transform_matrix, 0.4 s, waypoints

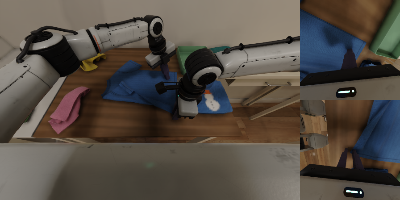R 315 -111 16, 1 1 -100, 100 -8 1, 20. L 539 -94 18, 0 -34 -94, 50 -82 29, 0. Base. Head 0 58. Camera 138 0 424, 53 0 -85, 0 -100 0
right matrix: 0.082 0.997 0.011 0.315 0.997 -0.082 0.006 -0.111 0.007 0.011 -1.000 0.016; gripper: 0.020
left matrix: 0.867 0.498 0.002 0.539 0.470 -0.815 -0.339 -0.094 -0.167 0.295 -0.941 0.018; gripper: 0.000
base: 0.000 0.000 0.000
head: 0.002 1.018

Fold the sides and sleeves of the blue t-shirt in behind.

right matrix: 0.089 0.996 0.020 0.321 0.996 -0.089 -0.002 -0.113 0.000 0.020 -1.000 0.021; gripper: 0.024
left matrix: 0.867 0.499 0.000 0.539 0.470 -0.816 -0.338 -0.094 -0.169 0.293 -0.941 0.016
